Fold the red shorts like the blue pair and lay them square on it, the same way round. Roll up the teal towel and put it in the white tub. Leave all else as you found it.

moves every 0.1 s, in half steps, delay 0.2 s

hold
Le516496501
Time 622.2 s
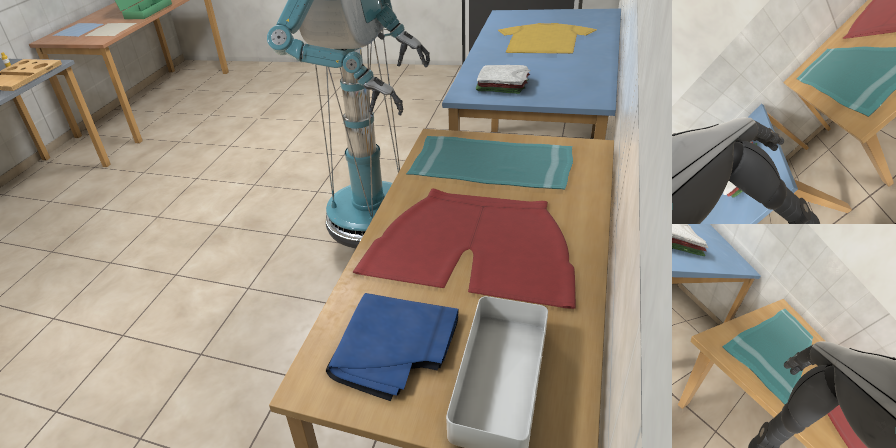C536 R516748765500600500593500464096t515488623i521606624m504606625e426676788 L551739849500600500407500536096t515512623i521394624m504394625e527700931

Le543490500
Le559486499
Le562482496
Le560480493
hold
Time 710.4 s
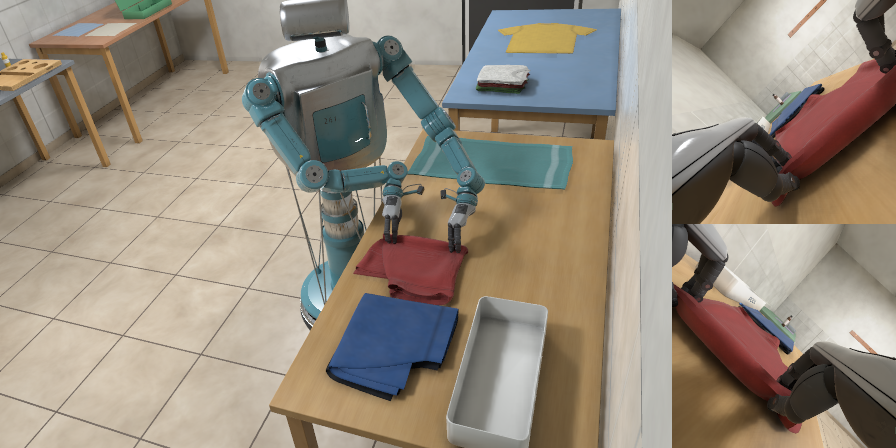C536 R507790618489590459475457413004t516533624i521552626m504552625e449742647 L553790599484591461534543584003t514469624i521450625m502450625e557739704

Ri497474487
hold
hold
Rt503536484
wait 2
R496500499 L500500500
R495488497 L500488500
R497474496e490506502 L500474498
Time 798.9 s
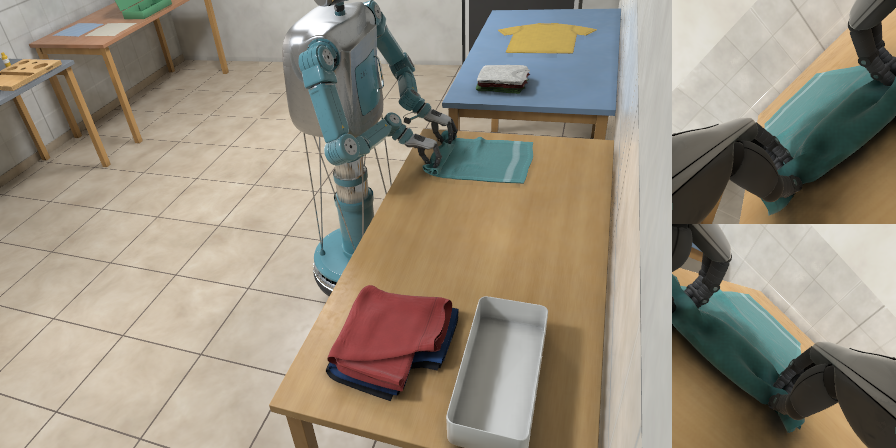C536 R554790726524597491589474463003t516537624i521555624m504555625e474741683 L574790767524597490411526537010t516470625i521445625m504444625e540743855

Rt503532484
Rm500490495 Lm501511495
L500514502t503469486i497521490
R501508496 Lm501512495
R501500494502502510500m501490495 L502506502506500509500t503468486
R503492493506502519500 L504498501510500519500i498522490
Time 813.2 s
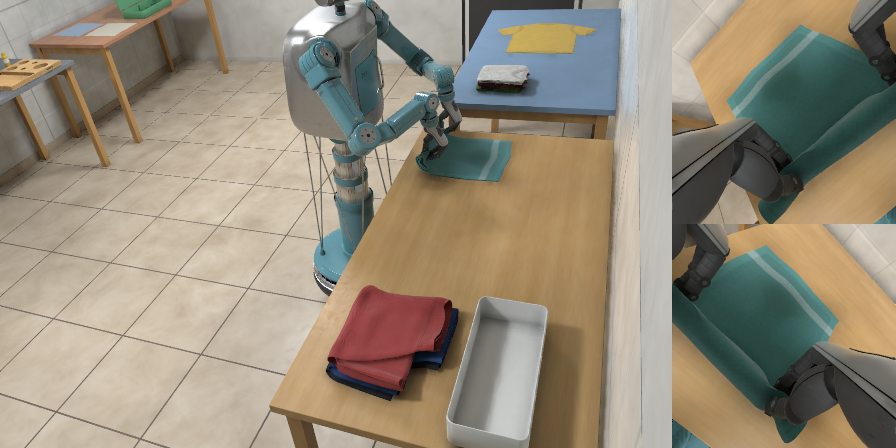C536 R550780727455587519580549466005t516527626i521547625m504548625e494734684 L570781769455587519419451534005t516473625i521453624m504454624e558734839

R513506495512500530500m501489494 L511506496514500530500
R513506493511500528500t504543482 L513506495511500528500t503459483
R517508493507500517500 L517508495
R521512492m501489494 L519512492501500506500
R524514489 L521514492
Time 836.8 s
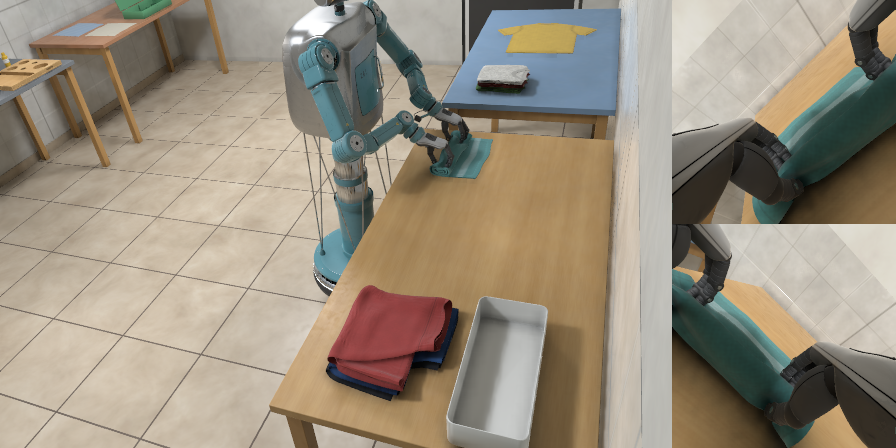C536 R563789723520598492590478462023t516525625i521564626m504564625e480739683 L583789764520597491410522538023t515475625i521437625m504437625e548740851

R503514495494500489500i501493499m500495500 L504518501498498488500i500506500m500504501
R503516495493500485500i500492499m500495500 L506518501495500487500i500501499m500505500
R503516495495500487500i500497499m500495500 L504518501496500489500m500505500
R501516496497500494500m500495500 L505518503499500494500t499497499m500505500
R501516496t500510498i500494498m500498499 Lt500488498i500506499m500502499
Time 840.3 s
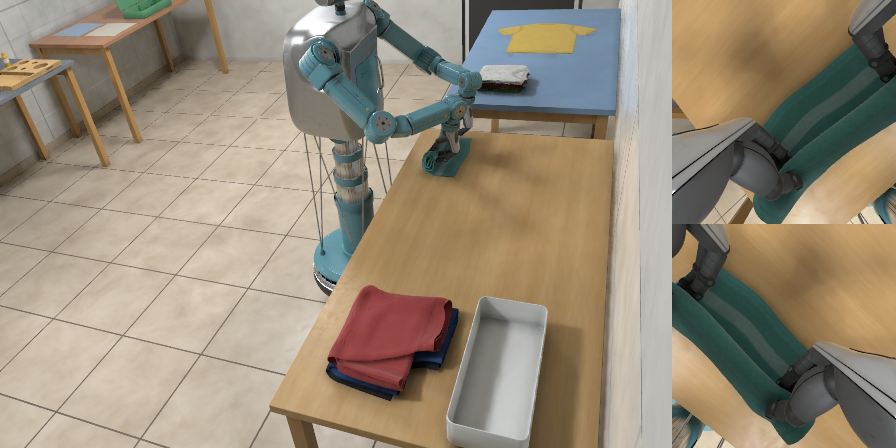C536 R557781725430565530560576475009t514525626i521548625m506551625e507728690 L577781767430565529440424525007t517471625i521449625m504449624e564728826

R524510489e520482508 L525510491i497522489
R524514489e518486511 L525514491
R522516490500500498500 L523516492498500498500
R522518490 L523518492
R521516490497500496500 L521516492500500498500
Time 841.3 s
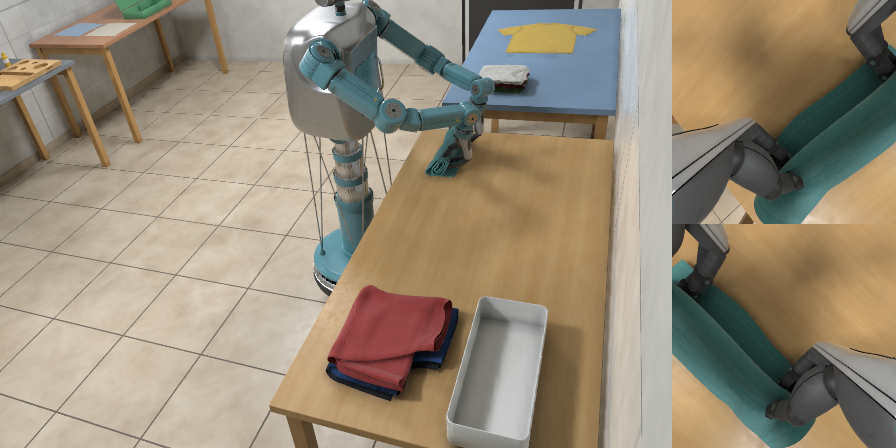C536 R567786721430565529560576475009t514525626i521548625m502550625e517721696 L586787763430566529440424526007t518471625i521449625m506449624e566724815

R502498500489500472500t503529491i499492496m501500498 L504498499489500472500t500475492i499508496m498499499
R500496498485500464500t501499500i501521503m500521502 L504496499485500466500t498505500i500481502m499476503
R502496498487500464500t501477499i500540501m502539500 L504496499485500466500t497527499i500465500m498464501
R504498497488500468500t501472499i499540499m501535499 L504498499486500468500t498532499i499468499m499469500e493512548
R504496499488500470500t501473497i498527496m503524497 L504498497488500470500t499528498i499473497
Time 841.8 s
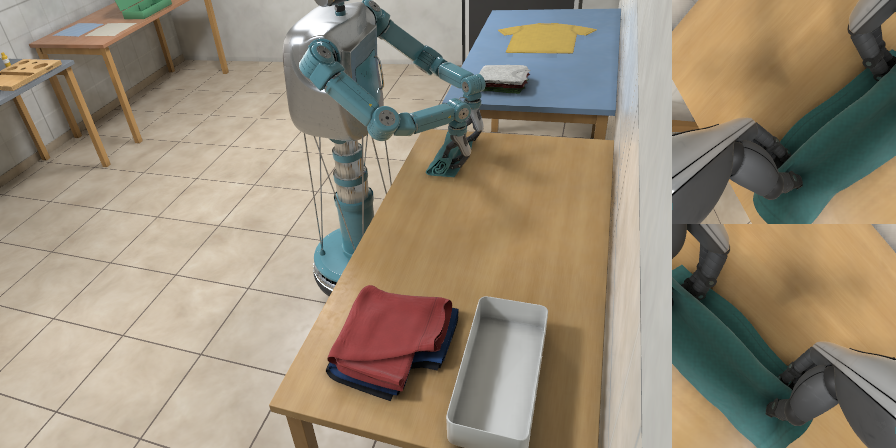C536 R568786720445580523574560469019t515527625i522560627m502562627e510725690 L588787763445580523426440531018t517471625i522438627m505436626e565727824

R504496501489500472500t500489498i499512497m502509498 L504496497489500472500t500511499i500488499m500489499
R504498499489500474500t500498499i500505498 L504498497489500474500t500501499i500494499m500494499
R506498497492500477500t500502500i501500500 L506498499490500478500t500498500m500497500
R506498499492500481500t500502501i500498501 L506498499492500481500t500498500i500501500
R506498497493500485500 L506496497493500485500
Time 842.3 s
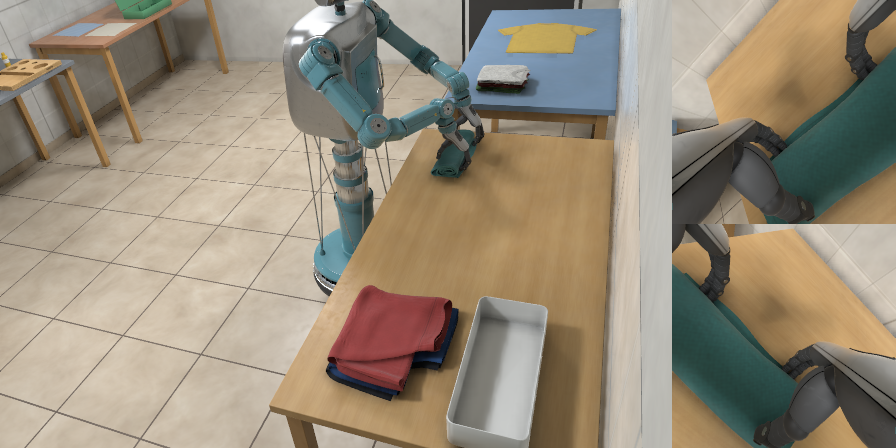C536 R570786720468594513587534464078t515500624i521594624m504592625e502728684 L590786762468594513413466537077t515499624i521407625m504408625e562731834

R508498499495500487500 L506498497495500487500
R507498497496500489500i500499500 L506498497496500489500
R506496497496500491500 L506496497496500491500
R502484500496500489500 L502484500496500489500
R498470500495500487500 L500470500493500487500
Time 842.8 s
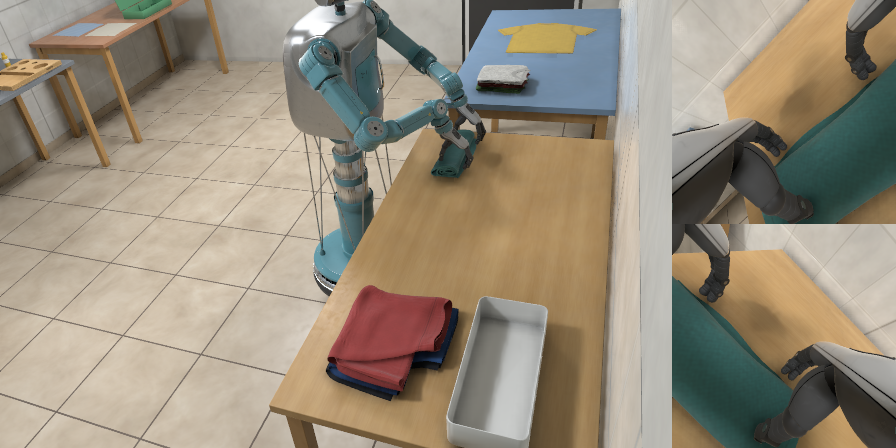C536 R572785719481598508590521462075t515502625i521592625m504592625e499729682 L592786761481598508410479538075t515498624i521408625m504408626e561732838

R496462501495500487500 L496464503493500487500
R494464501496500489500e497492486 L494464503496500489500
R487476505496500491500 L487474505496500491500
R478488510496500491500 L479486508496500491500e495500519
R472492511497500493500 L472494511497500493500e492502522
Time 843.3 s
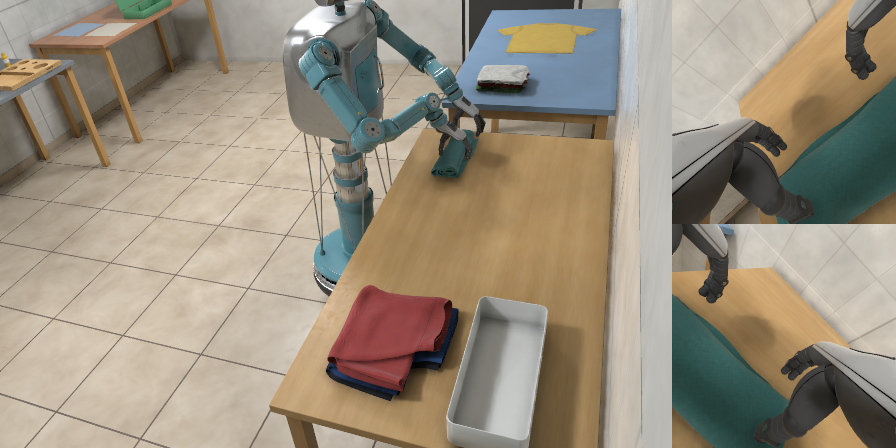C536 R572777719492600504592509462075t515502625i521592625m504592625e497728679 L591778761492600503408491539075t515498624i521408625m504408626e561732841

R472494511497500493500 L470494512499500492500e490504520
R472494511497500494500 L472496511499500492500e489508518
R474496511497500494500 L474494511497500494500
R483496507 L483498507
hold
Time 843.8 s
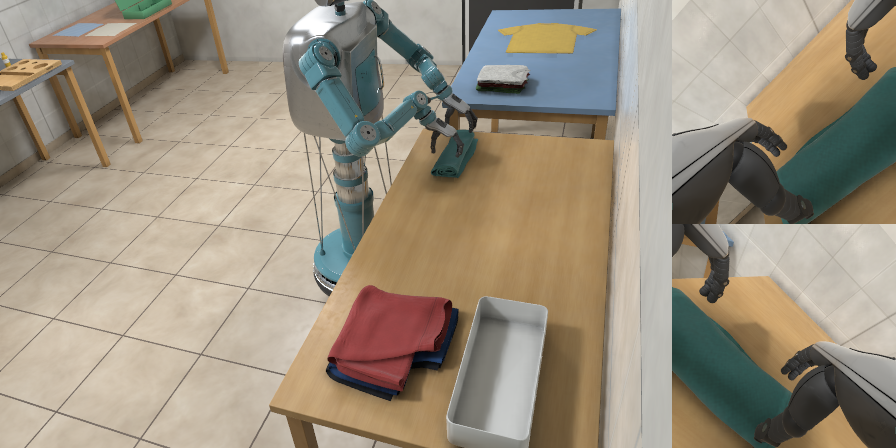C536 R566776722498600501592502461075t515502625i521592625m504592625e492730678 L585776764499600501408499539075t515498624i521408625m504408626e558733846

L500500500
hold
hold
R504504499t500494500i500507500m500506501 L502504500t500505500i500495500m500495500
R506508497t500488499i500512500m500511501 L506508497t500510500i500493501m500490500
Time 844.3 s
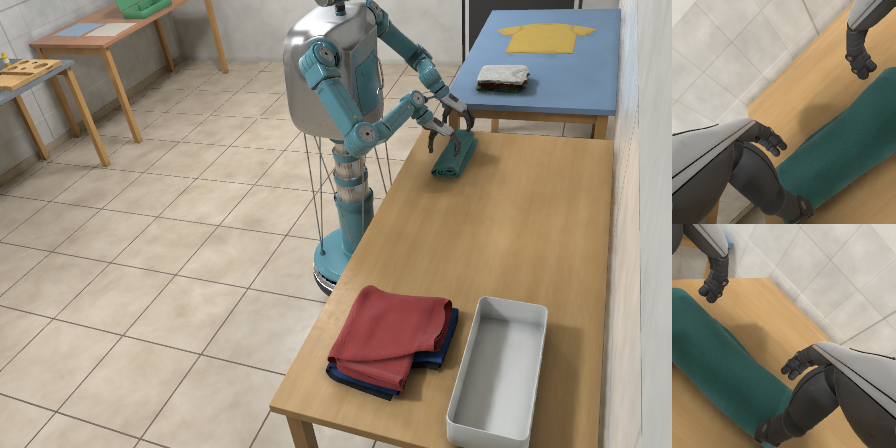C536 R564775722500600500592500461075t515502625i521592625m504592625e491731678 L583776765500600500408500539075t515498624i521408625m504408626e558734848

R507510497t500488498i500511499m500512500 L506510497500500498500t500512499i500488499m500488499
R506512497i500506499 L506510497
R506510499500500498500t500497499 L506510499m500496500
R506512499 L506512499
R504520497 L504520497
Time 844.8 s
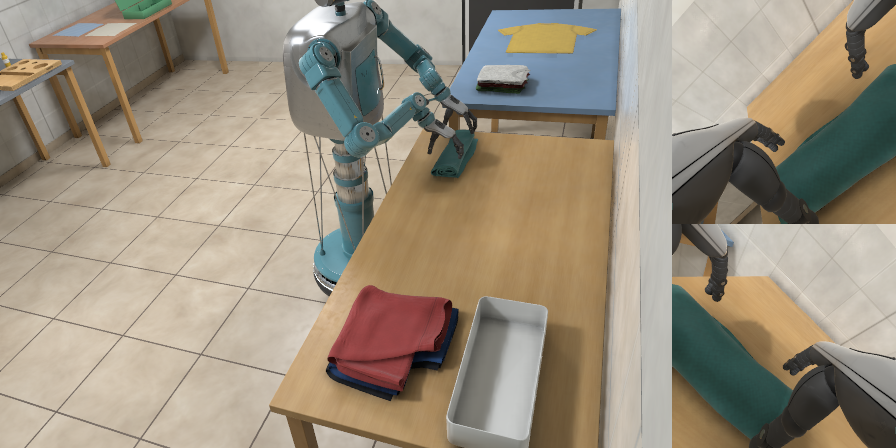C536 R565777722500600500592500461096t515489623i521602625m504605625e491731678 L584778764500600500408501539096t515510623i521396625m504396625e557734848

R502530498 L502530498500500498500
R500534500500500498500 L500536500
R500534500 L498534500
R498532500 L498530500
R500528500 L500528500
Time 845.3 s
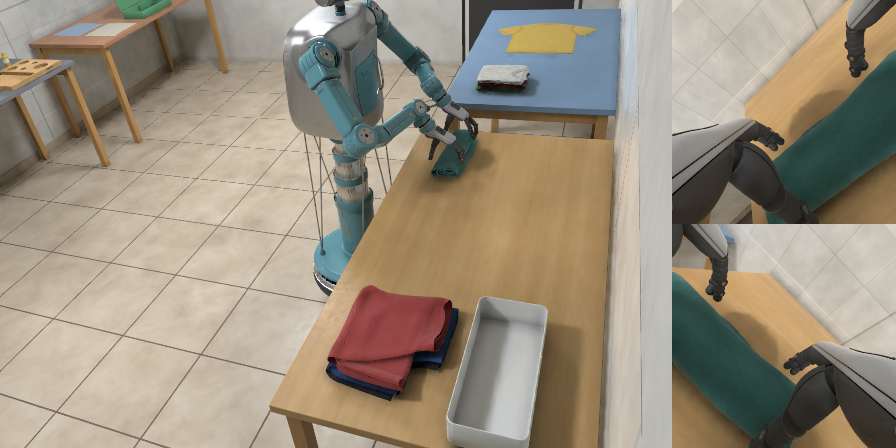C536 R566784722501600500592499461096t515489623i521604625m504605625e490733679 L585785764501600500408501539096t515511623i521395625m504395626e556735847

R500526500e501502504 L500528500
R500526502 L500526500
R500516500 L500516500
hold
hold
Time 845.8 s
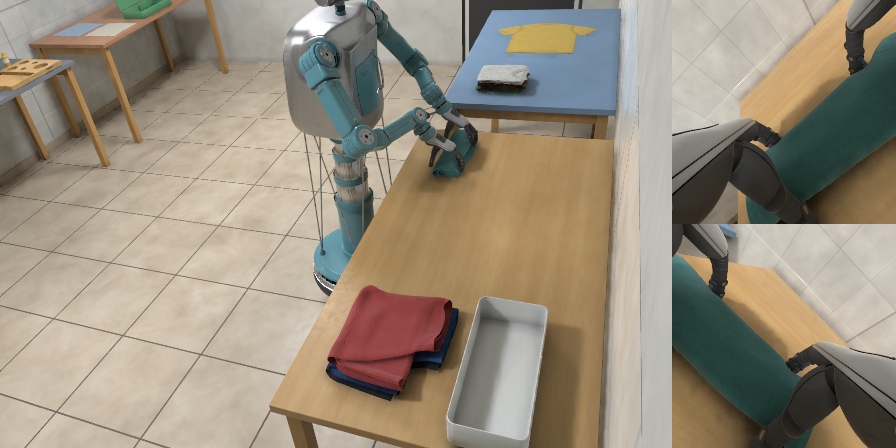C536 R566791722501600500592499461096t515489623i521604625m504605625e489734681 L585791764501600499408501539096t515511623i521395624m504395626e553737847

R500502500 Lm500499500
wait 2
Ri500501500
hold
Rm499499501
hold
Ri501500500
Ri500499500
Rm500499500 Lm500500499
Li500500499
hold
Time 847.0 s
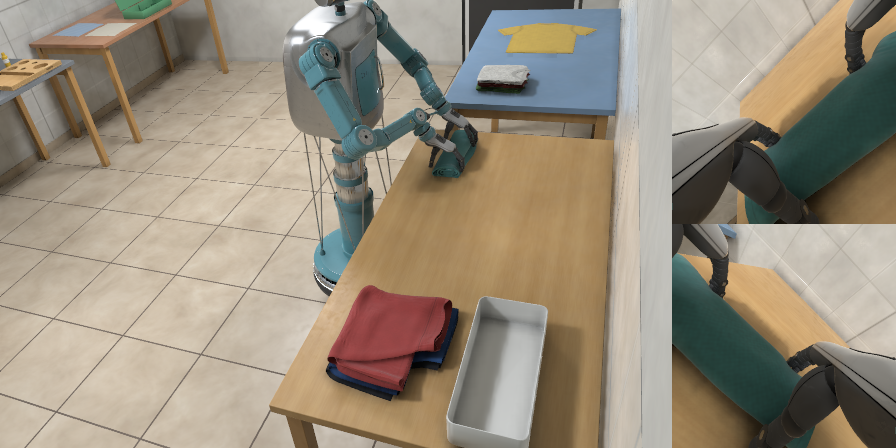C536 R566791722501600500592499461096t515489623i521605624m504606626e489734681 L585792764502600499408502539096t515511623i521395624m504395625e553737847

Li500501500
Li500503501m500500501
Li500501501
hold
Li500499500
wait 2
Rm501499500
hold
Li500501500
Li500502500
Li500503500
Li500504501m499499500
Li500504501
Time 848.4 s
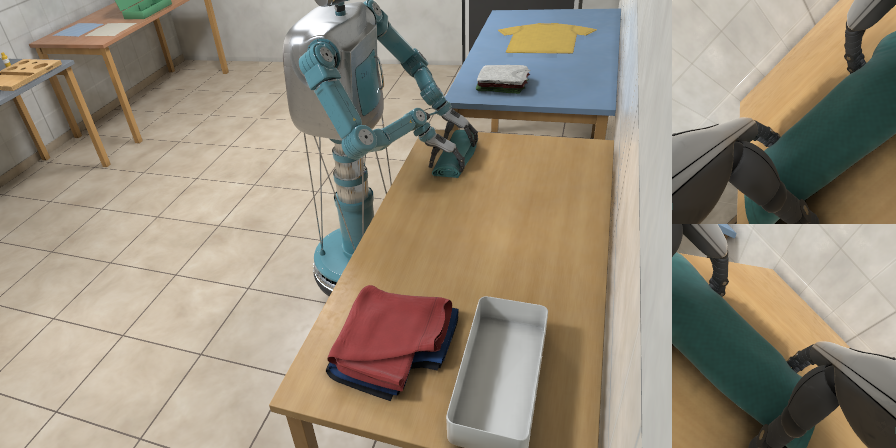C536 R566791722501600500592499461096t515489623i521605624m505605625e489734681 L585792764502600499408502539096t515511623i521397624m504395625e553737847

Rm499500500 Li500506502
Li500506502
Li500507502
hold
Li500506501
hold
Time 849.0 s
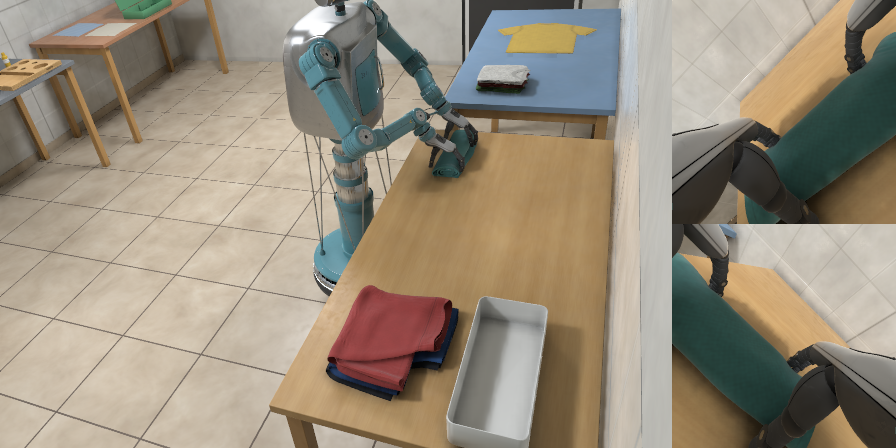C536 R566791722501600500592499461096t515489623i521605624m504605625e489734681 L585792764502600499408502539096t515511623i521403626m504394625e553737847

hold
Lm501500500
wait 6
Rm500500501
Lm500501501
Li499504501
Rm501500500 Lm499501500
hold
Rt500508501i500493501m500498499 Lt500493501m500502499
R502502500t500510501i500491501m500496499 L502504500t500491501i501500499m500504500
R506502497t500509501i500492501m500496500 L504504499t500492501i501499499m500505500
R507500497t500507500i500494500m500494500 L506504499t500494500m500505500
R507500497t500506500i500494500m500494500 L506502497t500495500i500501499m500505500
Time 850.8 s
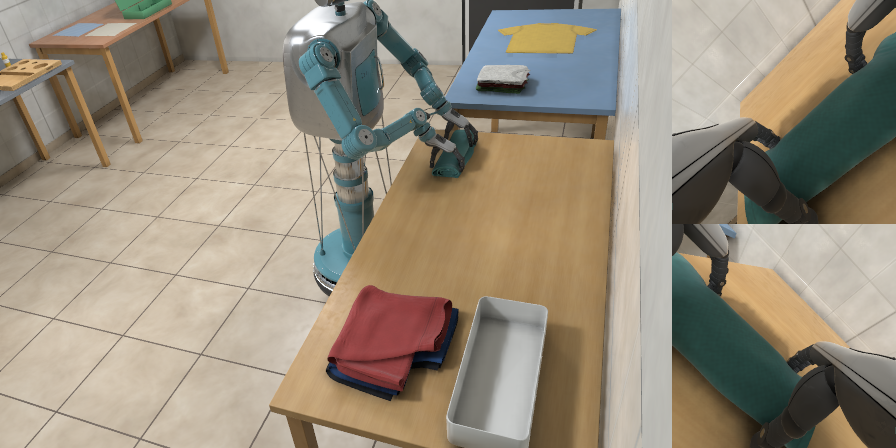C536 R566791722501600500592499461095t515492624i521601625m504604625e489734681 L585791764502600499408502539092t515508624i520406627m504396625e553737847

Rt500506500i500494500m500495500 L507502497t500495500m500505500
R506502499t500507500i500494500m500494500 L508502499500500500500t500495500i500502499m500506500
R506502499t500507500i500493500m500494500 L508502499t500495500i500504500m500506500
R507500497500500500500t500506500i500494500m500494500 L508502499t500495500i500505500m500506500
R507500497t500505500i500494500m500494500 L507502497t500495500i500505500m500506500
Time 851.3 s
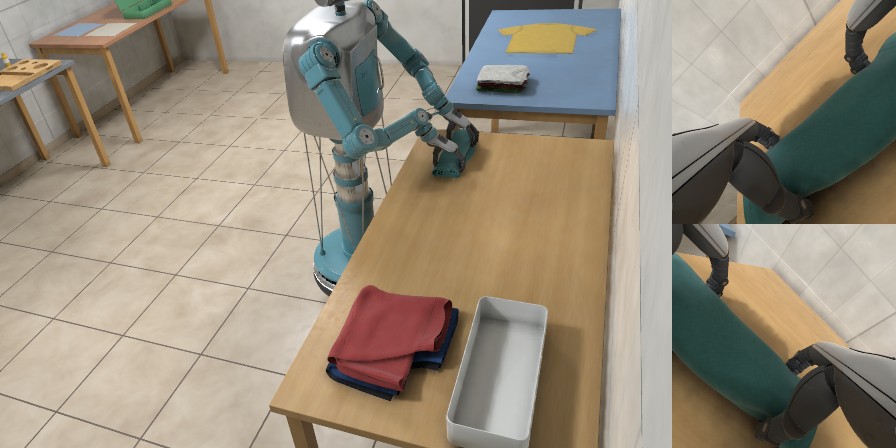C536 R567792721501600500592499461074t515504624i521591625m505596625e490734681 L587792763502600499408502539077t515498624i521408625m504403625e554737846

R506502497t500505500i500494500m500495500 L507502497t500495500i500505500m500505500
R506502497t500505500i500494500m500495500 L506502499t500495500i500505500m500505500
R506502497i500494500m500495500 L506502499t499495500i500505500m500505500
R506502497t499504500i500494500m500495500 L506504497t499495500i500505500m500505500
R506502499t499504500m500495500 L507504497500500500500i500505500m500505500
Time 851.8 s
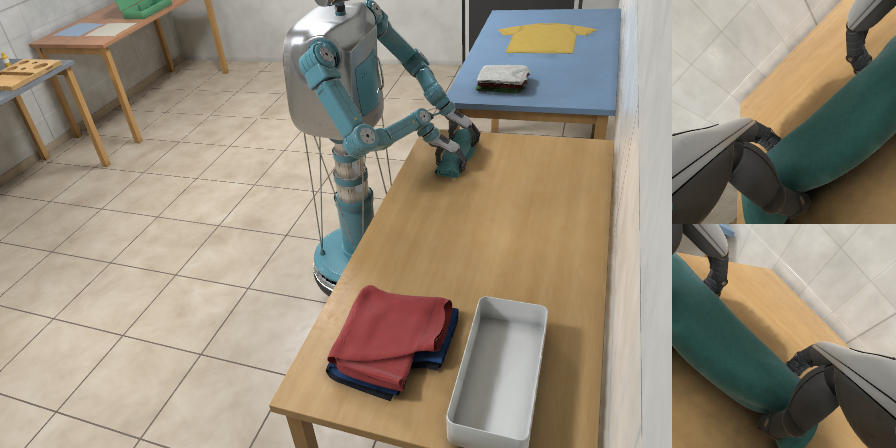C536 R569792720502600500592498461059t516511624i521583625m505588625e490734681 L588792762502600499408502539064t516492624i521415625m504410625e554737845

R506502499500500498500i500495500m500495500 L506502499t500496500i500505500m500505500
R507502497t500504500i500495500m500495500 L506502499t500496500i500505500m500505501e507494497
R506502497t500504500i500496500m500496500 L506504497t500496500i500505500m500505500
R506500497i500496500m500496500 L507504497500500500500t500496500i500505500m500505500
R506502497t500504500i500496500m500496500 L506504499t500496500i500505500m500505500
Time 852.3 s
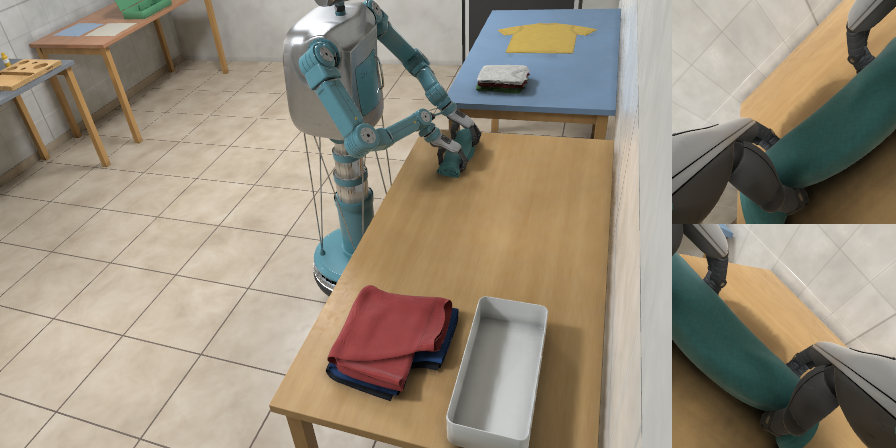C536 R571792719503600499592497461049t515515624i521576625m505581625e491734682 L590792762503600499408503539053t515487624i521421625m504417625e555736845

R507502497t500504500i500496500m499496500 L506502499t499496500i500505500m500504500
R507502497t500504500i500496500m499496500 L506504497500500500500t499496500i500505500m500504500
R507502497498500500500t499505500i500496501m500496501 L506504497t499496500i500505500m500505500
R506502497498500498500m500496501 L506504499t500495500i500505500
R506502497t499505500i500495500m500496501 L508504499500500500500i500505500m500504500
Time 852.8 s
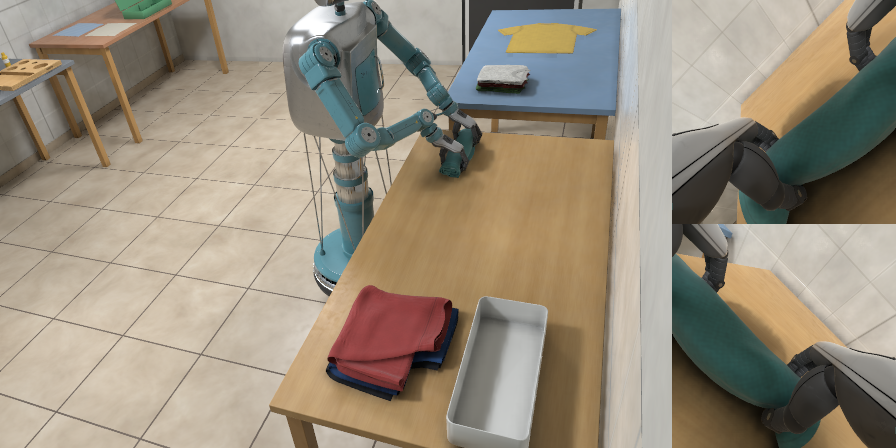C536 R572792719503600499592497461040t516518625i521571625m504575625e492733682 L592792761503600498408504539043t515483624i521428625m504424625e556736844

R506502497t500506500i500493500m500495500 L508504499500500498500t500495500i500505500m500504500
R507502497i500493500m500494500 L508504499t499495500i500505500m500504501
R507504497500500498500t500507500i500493500m500494500 L506504499t499494500i500505500m500504501
R506504497t500501499i500492499m500494499 L508504499i500505500m500505500
R505504495500500498500i500492499m500494499 L508504499500500498500t500493500i500506500m500505500
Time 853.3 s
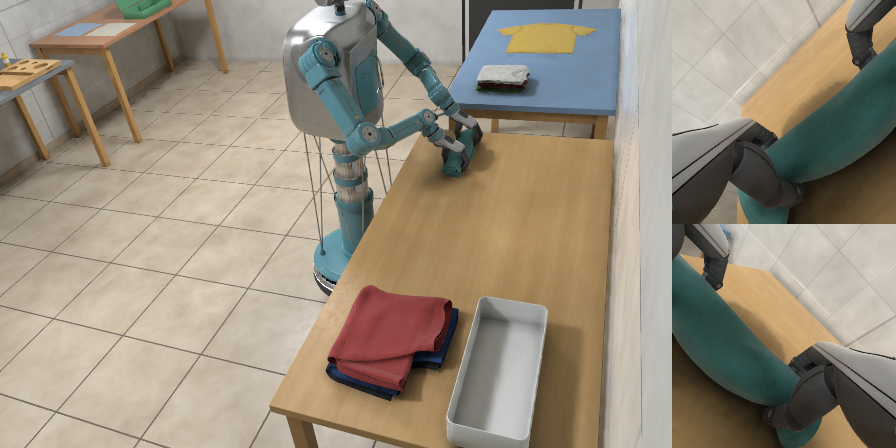C536 R574791718503600498592496462032t515521625i521566626m504570626e493733682 L593791760504600498408505539035t516481625i521433625m504430625e556736843

R505504495i500497499m500494499 L508504499499500496500t500492500i500506500m500505500
R506504497498500498500i500498499m500495500 L506504499t500497499i500506500m500505500
R506502497497502496500t499502500m500495500 L506506499499500496500i500507499m500505500
R507502497499502496500m500495500 L508506499499500496500i500508499m500506500
R506502497499500496500m500495500 L506506499499500496500i500507499m500506499
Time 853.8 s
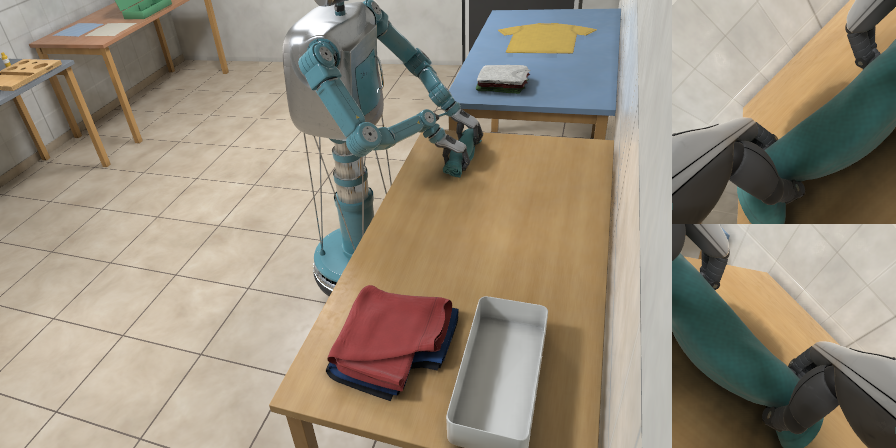C536 R575791718505600498592495462027t516519624i521560626m504562625e493733683 L594791760506600497408506539026t516478626i521439626m504436626e556736843

Rm500495500 Lt500496499i500502499m500506499
R502504498m500494500 Lm500506499
Rm500494500 Lm500505500
Rm500493499 Lt500496500m500506500
R500504498m500492499 Li500501500m500506500
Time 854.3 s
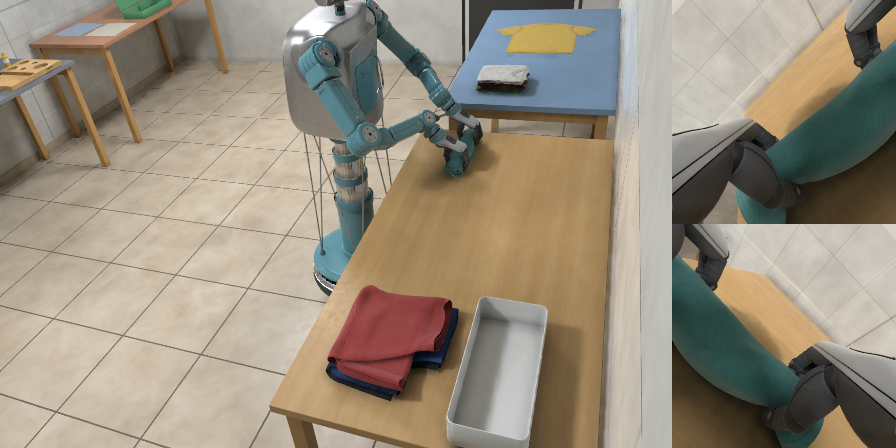C536 R576791717508600497592491461025t516518625i521560625m504556626e493734683 L596791759508600496408509539023t516481625i521443626m504444626e556736842

Rt500512498i499495498m500495497 Lm500502499
Rt501526494i499486495m501492495 Lt501481497i499510497m501506497
Rt503537489i499479492m501489493 Lt502468492i499518493m501510495
Rt503535488i499481491m501488493 Lt503461487i498522489m501513493
Rt503533488i498484492 Lt502465487i498521490m501513493
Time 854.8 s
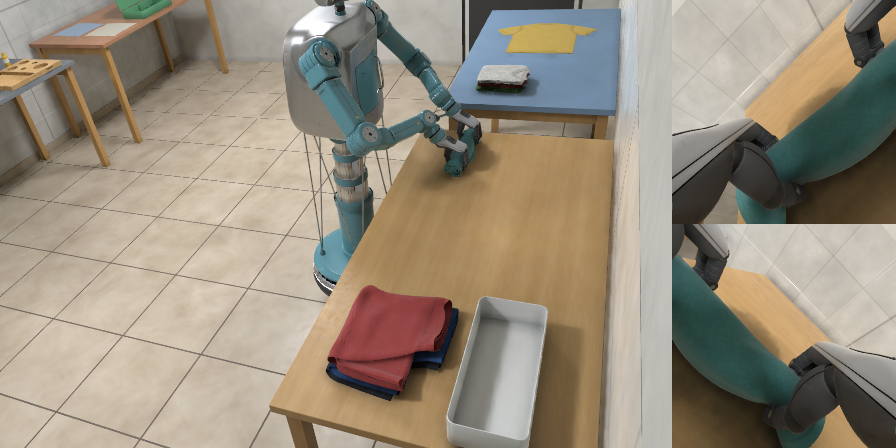C536 R577791717508600497592491461017t516522624i521556624m504551626e493734683 L596791759508600496408509539020t516481625i521444626m504447626e556736842

Rt503533488i495485493m503487494 Lt502466487i497521490m502513494
Ri498483492 Lt502466487i497521490
Rt504533488i500482492m504486494 Lt503466487i498522490m502514494
Rt504534487i497482492m504486494 L503504504500498500500t503465486i498523489m501514493
Rt504535487i499481491 Lt503464486i498524489m501515493
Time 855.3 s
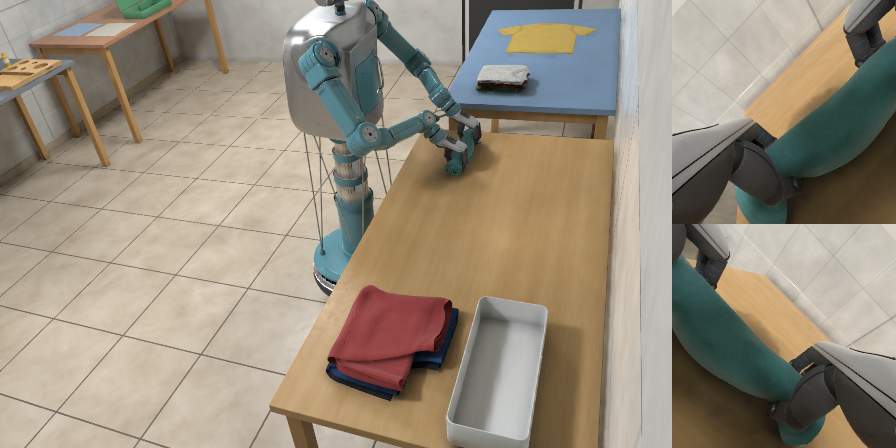C536 R577791717508600497592491461009t515526624i523552624m501550625e493734683 L596791759508600496409509539011t516474624i521447625m505449626e556736842

Ri499480491m503486493 L501506504t503463486i497524489
hold
Rt504536486 Lt503462485i497524488m502514492
R500504500500500500500i499480490m501485492 Lt503461485i497524488
hold
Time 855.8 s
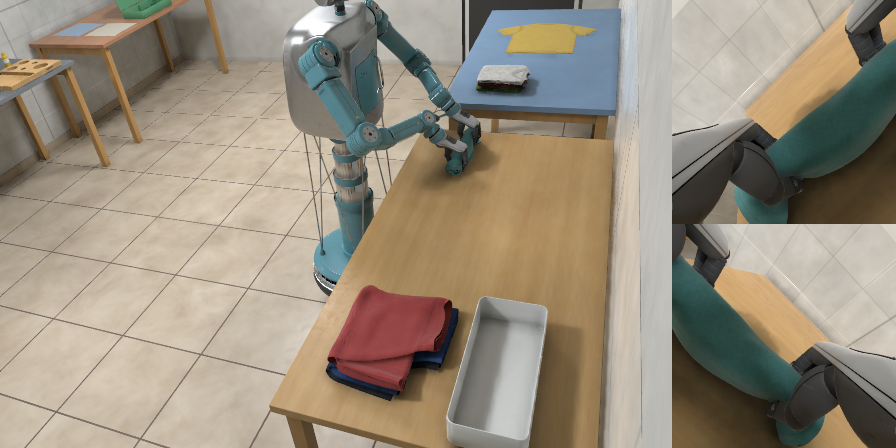C536 R577791717508600497592491461009t516526624i520551624m505550626e493734683 L596791759509600496408510539010t517475625i522448626m504451626e556736842

hold
hold
R500494498m502486492 L500496502
R500480498 L501484504
R501462496e507486484 L502466502i497525488
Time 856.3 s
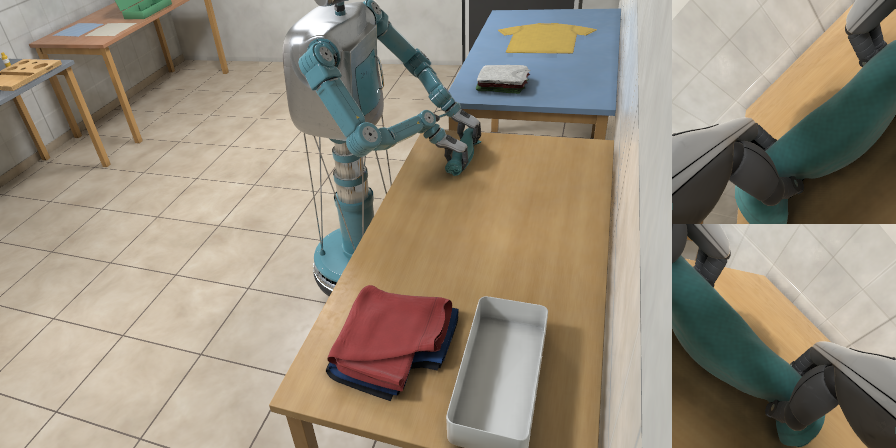C536 R577791717509600496592491462009t515526624i520551624m503549626e493734683 L596791759509600496408510539010t517475625i521449626m504451626e556736843

R503450495e511480484 L504452499
R509448494 L508446499
R515450495500498502500 L514448497502498500500
R519450492500496502500 L516450497502496502500
R522452490 L519452494500496502500e522480490
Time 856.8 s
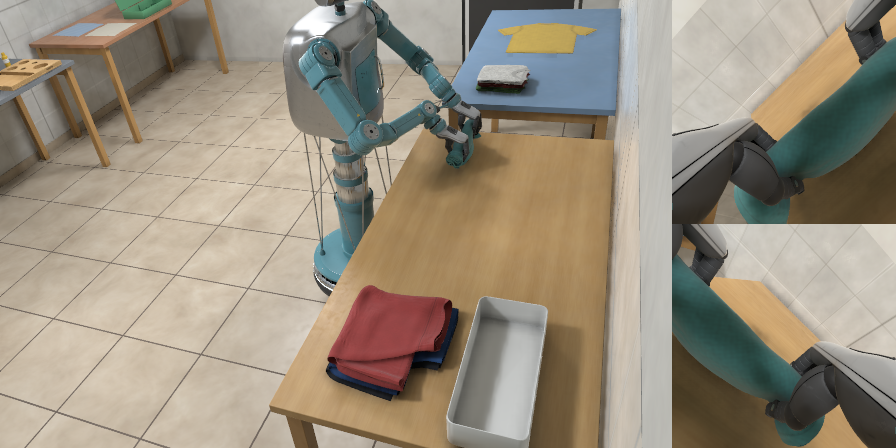C536 R578780716508600497592491462009t516526624i521551624m504549626e494730680 L597781759509600496408509539010t517475625i521449626m504451626e558734843

R526454489500498500500 L521454492
R528454489500498500500 L523454492500496500500
R530456488500496500500 L525456491
R534458487 L527460491
R536462487 L533462490500498500500
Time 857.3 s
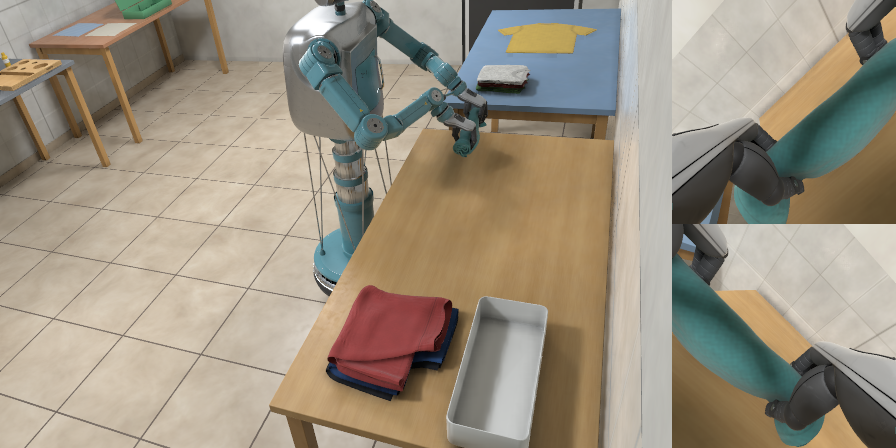C536 R584768714508600497593491464009t516526624i521551624m504549626e499725678 L602768757508600497407509536010t516475625i521449626m504451626e563730840

R538466485500498502500e528472499 L535466489
R542468484 L536470487
R544470484 L540470486500498500500
R544474484 L542474486
R543478482502498500500 L540478486500498500500
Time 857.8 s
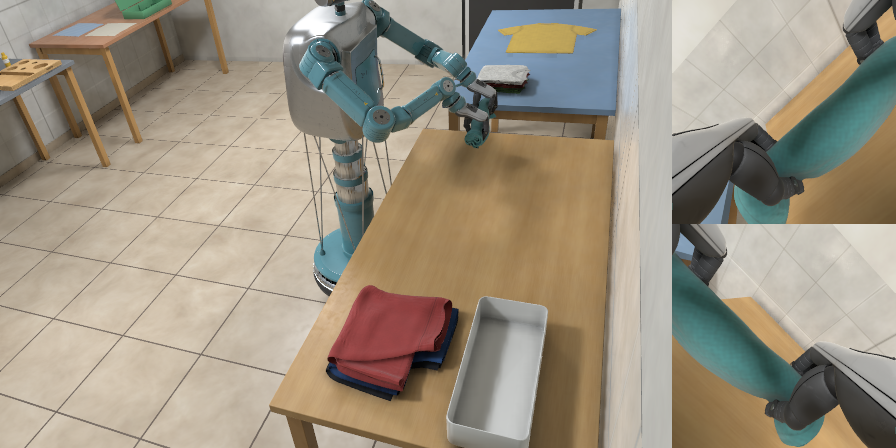C536 R594759710507600497594492466009t516526624i521551624m504549626e506719678 L611759753508600497407509535010t516475625i521449626m504451626e567725835

R538482485 L534482487
R528488489 L527488491500498500500
R513494495 L516494497
R504498497
L500500500
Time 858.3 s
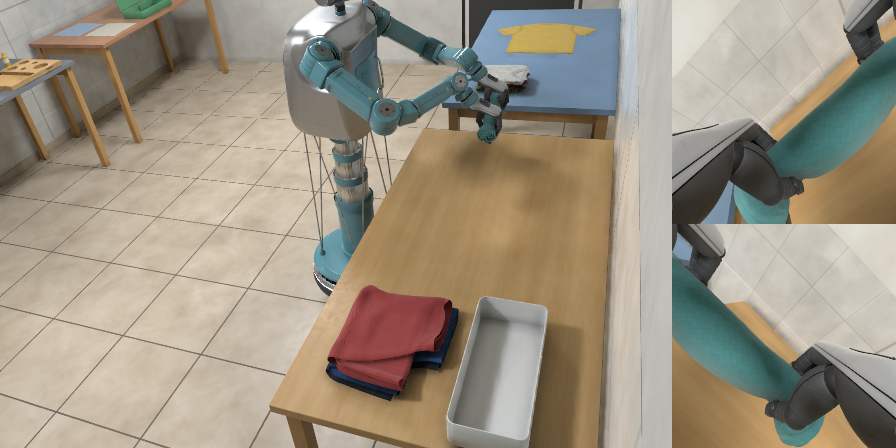C536 R603754707507600498594492467009t516526624i521551624m504549626e512714681 L619754750508600497406508533010t516475625i521449626m504451626e570721829

R500500498
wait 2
B500499500
B501496500
B501491500
R500502498500500500500 B502485500
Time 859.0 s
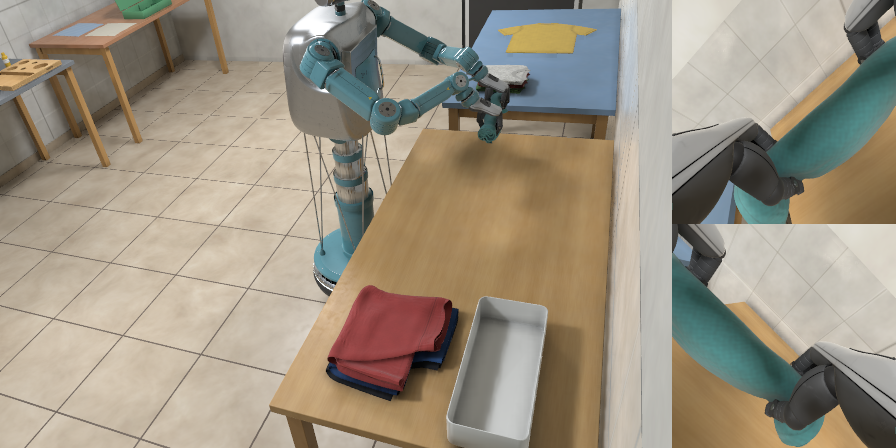C536 R604754707508600498594492467009t516526624i521551624m504549626e512714681 L620754750508600497406509533010t516475625i521449626m504451626e571721829

R499500496 B503481500
B503476500
B504472499
B504467499
B505463500
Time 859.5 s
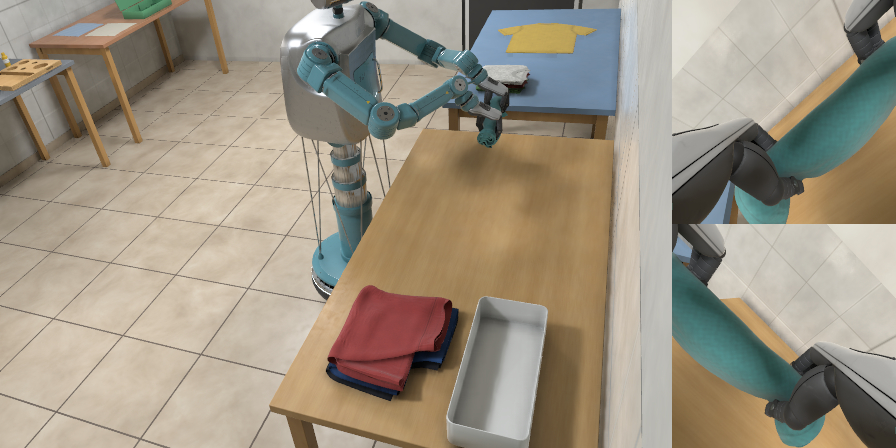C536 R601754698508600497594492467009t516526624i521551624m504549626e510714672 L617754742508600497406509533010t516475625i521449626m504451626e568721821

B506459500
B506455500
B507452499
B507448499
B508445500
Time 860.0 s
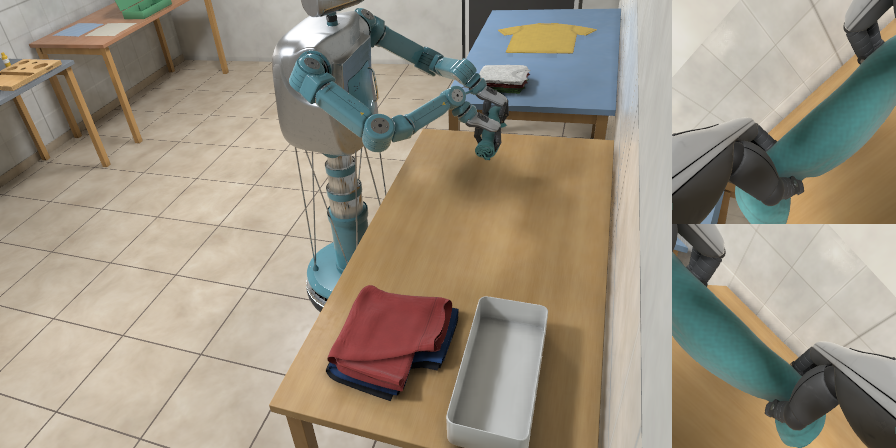C536 R595754677508600497594492467009t516526624i521551624m504549626e504714651 L611754721508600497406509533010t516475625i521449626m504451626e563721800

B508442500
B508439499
B509436499
B509434499
B509432500
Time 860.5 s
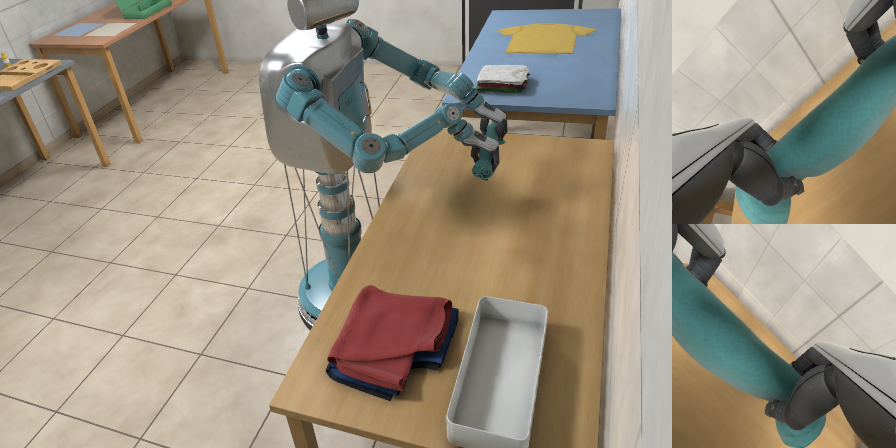C536 R588754650508600497594492466009t516526624i521551624m504549626e495714621 L604754693508600497406509533010t516475625i521449626m504451626e554721769

B509431500
B510430499
B510429499
B510428499
B510427499
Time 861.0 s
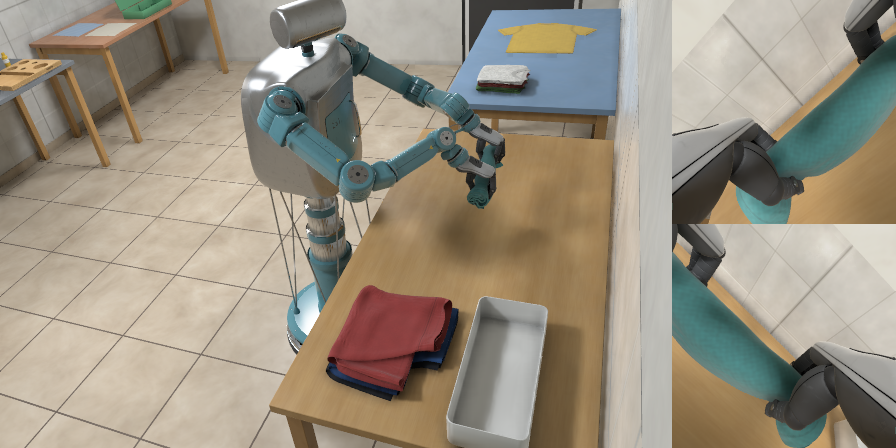C536 R576754609508600497594492466009t516526624i521551624m504549626e484714584 L592754652508600497406509534010t516475625i521449626m504451626e544721732

B510427499
B510428500
B510429500
B510430499
B509431499
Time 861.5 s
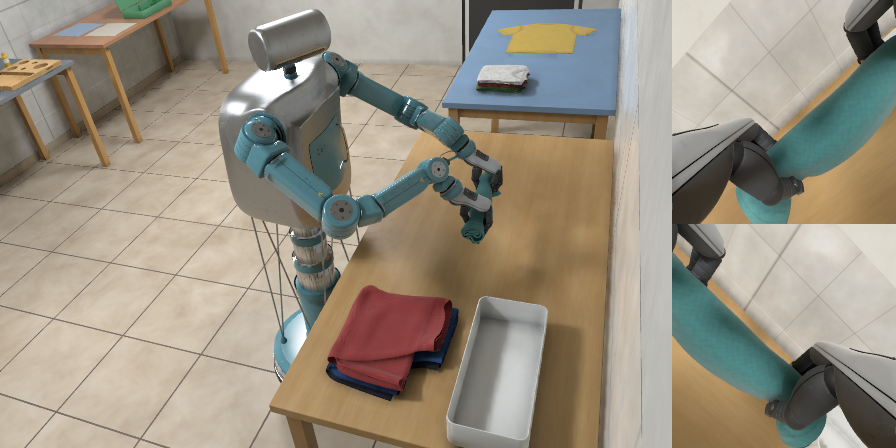C536 R565754569508600497594492466009t516526624i521551624m504549626e473714544 L581754612508600497406509534010t516475625i521449626m504451626e533721692

B509432499
B509434500
R500500500 B509437500
B508440499
B508442499
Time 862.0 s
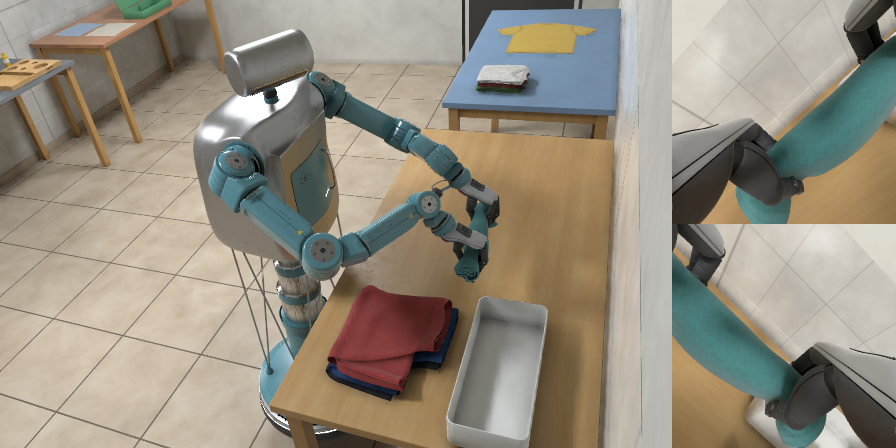C536 R555754535508600497594492466009t516526624i521551624m504549626e462714507 L571754579508600497406509534010t516475625i521449626m504451626e522721655

B508445499
B507448500
B507452500
B506455500
B505459499
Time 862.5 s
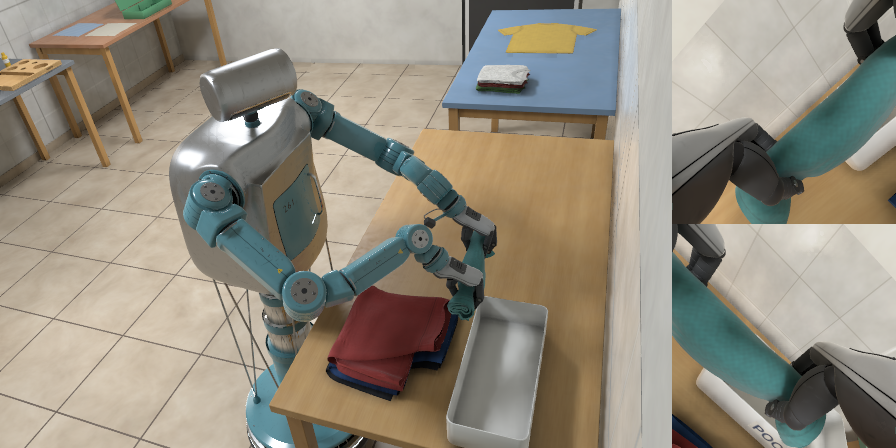C536 R546754503508600497593492465009t516526624i521551624m504549626e453714476 L562754546508600497407509534010t516475625i521449626m504451626e514721624

B505464499
B505468500
B504472500
B503477500
B502482500
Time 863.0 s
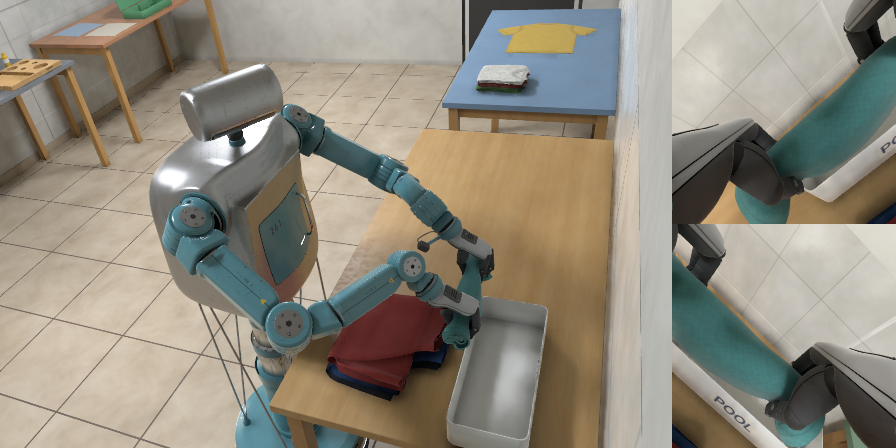C536 R539754481508600497593492465009t516526624i521551624m504549626e447714455 L555754524508600497407509535010t516475625i521449626m504451626e508721602

B502486500
B502491500
B501496500
hold
hold
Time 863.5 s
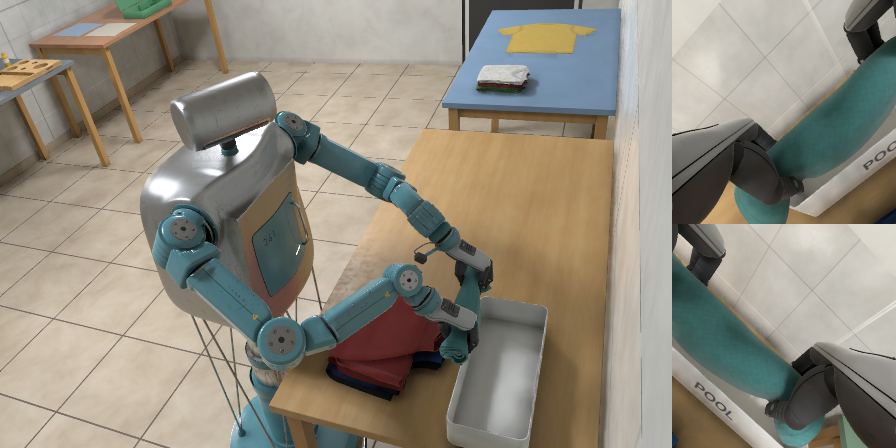C536 R536754470508600497593492465009t516526624i521551624m504549626e444714446 L552754514508600497407509535010t516475625i521449626m504451626e505721593

hold
hold
hold
hold
R500500500 L500500500
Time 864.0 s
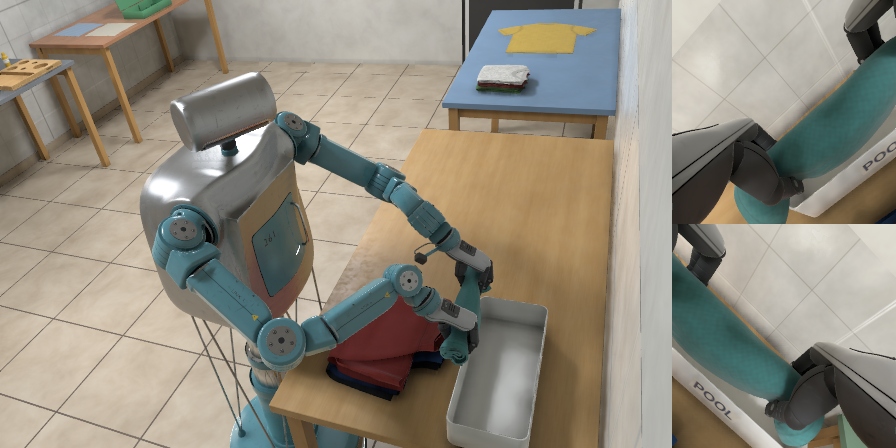C536 R536754470508600497593492465009t516526624i521551624m504549626e444714446 L553754513508600497407509535010t516475625i521449626m504451626e505721593

R502500498 L502500498
R508500490 L509500492
R517500483 L519502482
R527502472500500502500 L529502472500502502500
R534504465 L536502467
R538504464500502502500 L538502464500500502500
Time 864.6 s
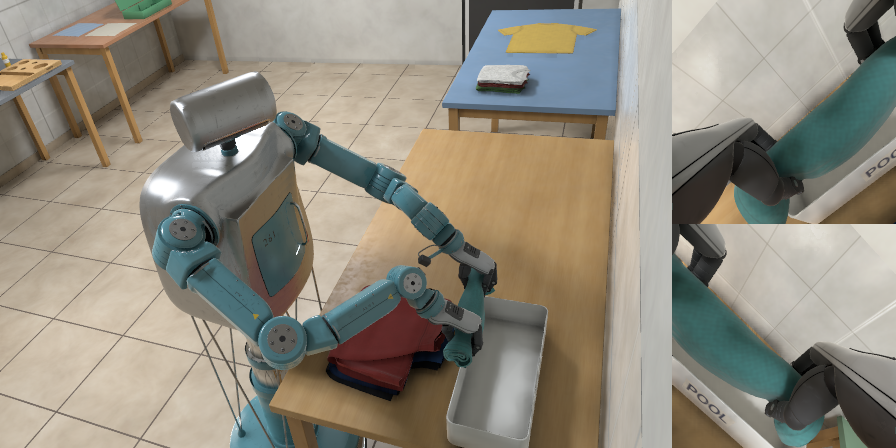C536 R538754467507600497593492465009t516526624i521551624m504549626e445714446 L555754511508600497407508535010t516475625i521449626m504451626e505720591

R536502465 L538504464502500502500
R536502465500500502500 L540504464500502502500
R534504465502500502500 L538502464500502502500
R529502472 L531502472
R521502480 L521502482m501514492
